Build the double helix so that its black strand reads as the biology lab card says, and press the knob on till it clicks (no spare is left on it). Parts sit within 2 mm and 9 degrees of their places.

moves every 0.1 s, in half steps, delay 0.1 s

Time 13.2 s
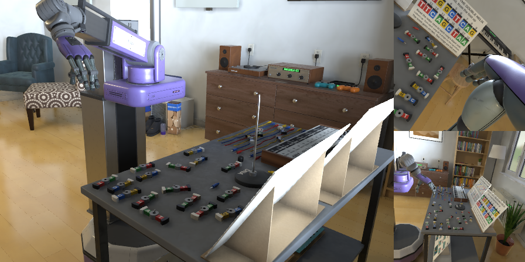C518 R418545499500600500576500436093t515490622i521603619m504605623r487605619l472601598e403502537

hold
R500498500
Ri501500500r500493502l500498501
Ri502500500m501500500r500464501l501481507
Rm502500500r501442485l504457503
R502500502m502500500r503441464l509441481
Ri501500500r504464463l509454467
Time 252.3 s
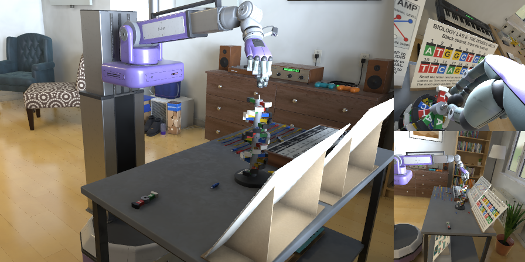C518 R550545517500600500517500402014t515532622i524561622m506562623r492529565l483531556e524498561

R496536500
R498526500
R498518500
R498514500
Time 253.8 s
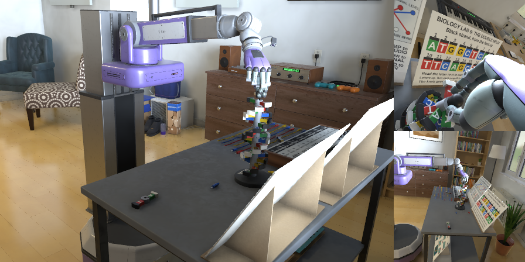C518 R550553517500600500517500402018t515529622i524562622m506563623r492528565l483531556e524505561

R498496500t500494500i500508501m500508500r499500504l500499505
R498486500t500496500i500508501r499502509l500500509
R498474500l500501510
R498466500i500501500r500502506
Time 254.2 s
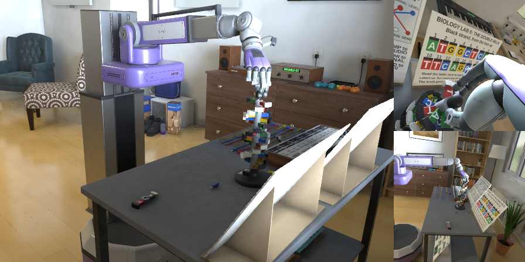C518 R550552517500600500517500402031t515524622i524569623m506570623r492529570l483530561e524504561

R498466498r500501503l500501506
R502478482r500501503
R504490466
R504500470l500501502
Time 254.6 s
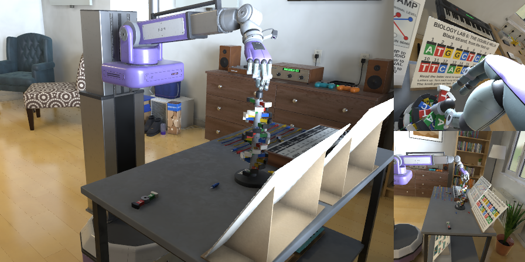C518 R550546516500600500517500402032t515524622i524570623m506571623r492531577l482532569e524499560

R500504484
R498510498i500501500
R498514500
R498516502
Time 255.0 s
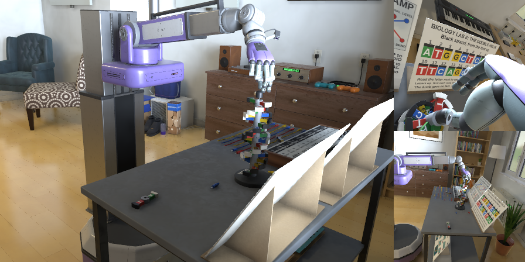C518 R551547512500600500517500402032t515524622i524571623m506571623r492532578l482532570e525500556

R498516500
R498518500
hold
Rt501501501
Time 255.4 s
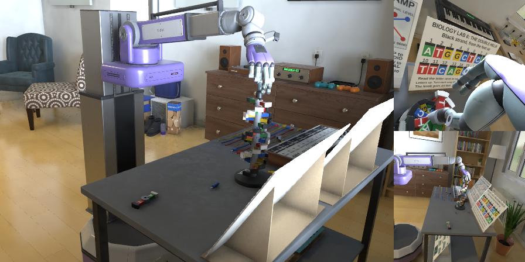C518 R551548512501600501517501402033t515523621i524571623m506571623r492532578l482532570e525501556

hold
Rt501500502
R500506498
R500492498
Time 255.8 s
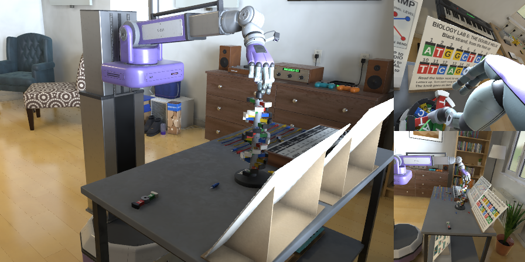C518 R551548512500600501517501402032t515524621i524571623m506571623r492532578l482532570e526501556

R498486508
R492486528
R490492536
R492502524t499500499
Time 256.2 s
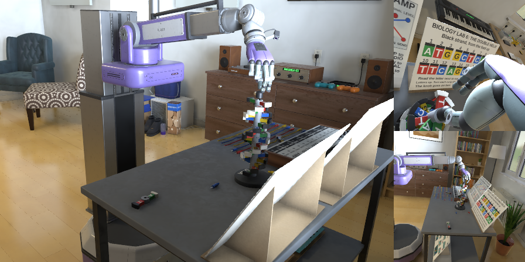C518 R551547514500600501517501402032t516524623i524571623m506571623r492532578l482532570e525500558

R498514508
R500524500
R498528498
R498524500
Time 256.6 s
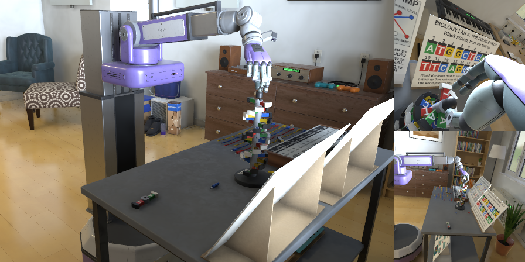C518 R550549517500600500517500402032t515524622i524571623m506571623r492532578l482532570e524502561

R498516500
hold
hold
hold
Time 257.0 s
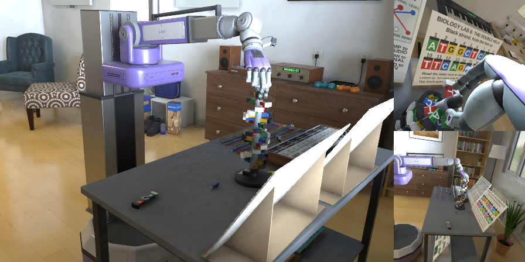C518 R550553517500600500517500402032t515524622i524571623m506571623r492532578l482532570e524505561

Rt500501500i500499500m500498500
Rt500505500i500496500m500494500
Ri500496500
Rt500504500i500495500m500494500
Rt500504500i500495500m500494500
